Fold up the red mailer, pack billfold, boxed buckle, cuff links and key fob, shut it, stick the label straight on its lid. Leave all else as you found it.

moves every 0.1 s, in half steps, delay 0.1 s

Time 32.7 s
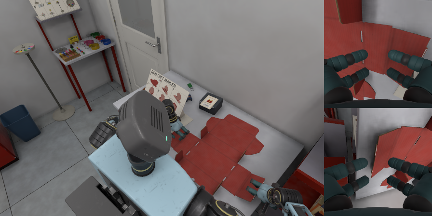C544 R584726337496589544422469555030t519477609i519523609m481523609r481477609e570645245 L502727422523595480429531563030t519523609i519477609m481477609r481523609e415688418

R502490496 L495492502
hold
hold
hold
hold
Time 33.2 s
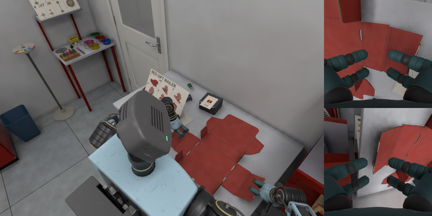C544 R584725337496590544422469555030t519477609i519523609m481523609r481477609e570644244 L501726423522595480429530564030t519523609i519477609m481477609r481523609e415687418

Li500500501m500500501
Lt500505507i500495507m500495507r500505507
Lt500518518i500482518m500482518r500518518
Lt500532521i500467521m500467521r500533521
Lt500535514i500467516m500467516r500533516
Lt500523505i500473506m500473506r500527506
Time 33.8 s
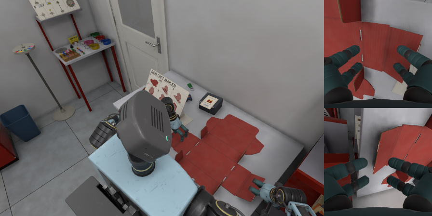C544 R584725337496590544422469555030t519477609i519523609m481523609r481477609e570644244 L501726423522595480429530564089t518554631i519449630m481449630r481551630e415687418

Lt500512500
hold
hold
Lt500501500i500499500m500499500
Rt500495507i500505507m500505507r500495507
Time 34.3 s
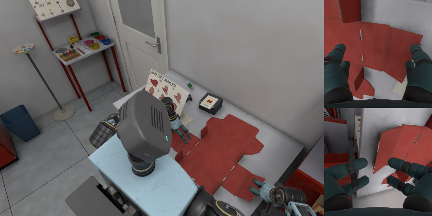C544 R584725337496590544422469555030t519477609i519523609m481523609r481477609e570644244 L501726423522595480429530564112t518566631i519434631m481434631r481566631e415687418

Rt500483518i500518518m500518518r500482518
Rt500469521i500533521m500533521r500467521
Rt500466514i500533515m500533515r500467515
Ri500527506m500527506r500473506
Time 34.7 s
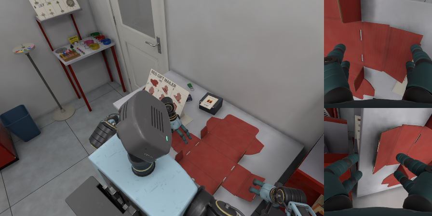C544 R584725337496590544422469555088t518447631i519551630m481551630r481449630e570644245 L501726423522595480429530564112t518566631i519434631m481434631r481566631e415687418

Rt500488501i500515501
Rt500495500
hold
R497492501t500505500i500493500m500493500r500506500 L497498501501500498500t500494500i500506500m500506500r500494500
R493464505498500499500t500511500i500487500m500488500r500512500 L494494508504502493500t500488500i500512500m500512500r500488500
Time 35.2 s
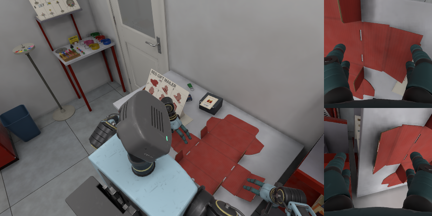C544 R584725337496590544422469555112t518435632i519566631m481566631r481434631e570644244 L501726423522595480429530564112t518566631i519434631m481434631r481566631e415687418

R485438517496500498500t500511500m500488500 L489490514507506486500t500489500i500512500m500512500r500488500
R463438544487498498500t500510499i500489499m500489499r500510499 L486492520510508480500t500489500i500511500m500511500r500489500
R442458574479498498500t500510500i500489500m500489500r500510500e546556569 L485496522511510477500t500489500i500511500m500511500r500489500
R429482596472498498500t500510500i500495500m500490500r500511500e561584612 L487500522511510477500t500492500i500507500m500507500r500494500
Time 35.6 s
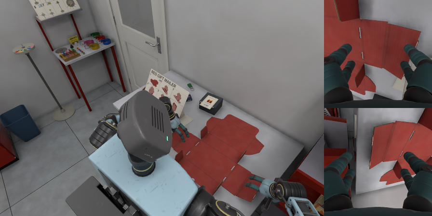C544 R581717341496591541422472556087t518448631i519551631m481551631r481447631e573647248 L500724425529594483433533567088t518552631i519448631m481448631r481552631e409686418

R425494608469498496500t500504500i500494500m500495500r500505500 L487502522511510478500t500493501i500512501m500512501r500488501
R422500609469496496500t500503500i500496500m500496500r500504500 L490502515508506484500t500497500i500503500m500503500r500497500
R419500607471496495500t500502500i500495500m500495500r500504500 L494500508i500503499m500503499r500497499
R418502605471496495500t500512499i500482499m500482499r500518499 Lt500491499i500514499m500514499r500487499
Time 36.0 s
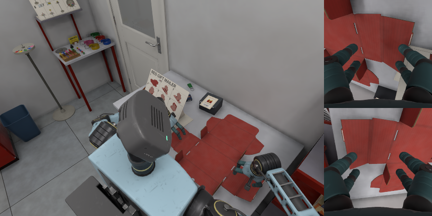C544 R569716358497597524421483559073t519455632i519544631m481544631r481455631e581661273 L499725429539591487441536572071t518543632i519457632m481457632r481543632e403684416

R418506605471496495500t500504500i500493500m500493500r500506500 Lt500500499i500501500m500501500r500500499
R422518600473498496500t500498500i500503500m500504500r500498500 Li500498500m500498500r500502500
R429536590475498497500 Lt500504500
R444560569483498498500
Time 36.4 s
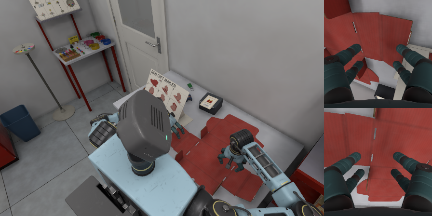C544 R556718375499600507420495559063t519459631i519538631m481538631r481461631e579669302 L499725429540591487441536572067t518542631i519459631m481459631r481541631e403684416

R460582545489498499500e466528570
R475598524
R486600511
R494588504503500499500
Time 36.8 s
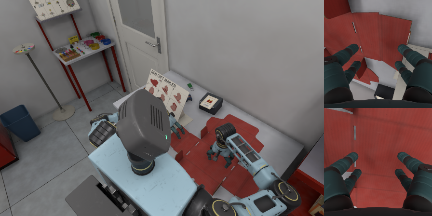C544 R549731383500600499419501559070t519457631i519543631m481543631r481458631e574674312 L498725429540591487441536572070t518543631i519457631m481457631r481543631e403684416

R499568497
R508540488
R517518479
R526508470
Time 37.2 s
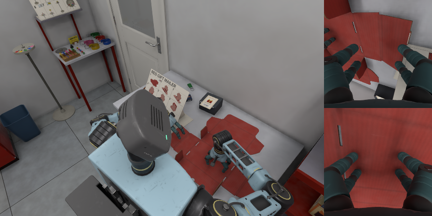C544 R549741384500600500419500559070t518457631i519543631m481543631r481459631e572676311 L498725429540591487441536572070t518543631i519457631m481457631r481543631e403684416

R529508468r500498500
R521508475i500499500
R512508484t500498500r500497500
Ri500498500m500498500
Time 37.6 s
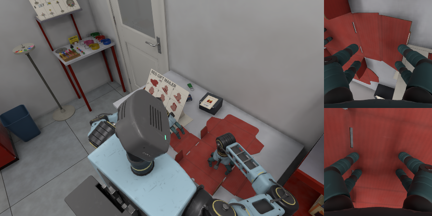C544 R553741380501600500419500559070t518459631i519544631m481544631r481458631e574676307 L498725429540591487441536572070t518543631i519457631m481457631r481543631e403684416

R504508493
Rt500497499
hold
Rt500497500
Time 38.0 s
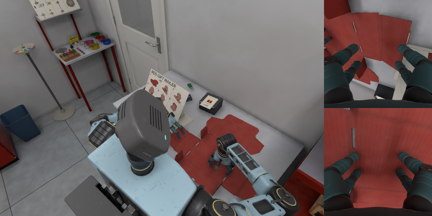C544 R553741380501600500419500559071t518457631i519544631m481544631r481458631e574676307 L498725429540591487441537572070t518543631i519457631m481457631r481543631e403684416

Rt500500501i500497501r500497500
Rm500497501 L503498495
hold
Rt500502500r500497500
